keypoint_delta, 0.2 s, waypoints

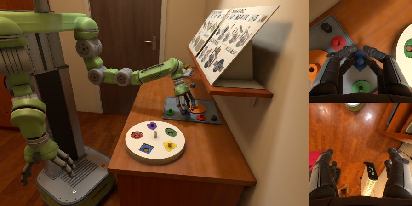R -357 524 434, 0 100 0, 97 0 25, 126, tips 18 -74 147, 18 74 147, -18 74 147, -18 -74 147. L 204 471 844, 36 87 -35, -71 0 -71, 11, tips 18 14 146, 18 -14 146, -18 -15 147, -18 15 147. Base. Camera 551, 2 46 89, 100 -3 0

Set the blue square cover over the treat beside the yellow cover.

R500500499500501501500500501 L494486457492500493501500498t500500500i500499500m500502499r500499500 B500500500
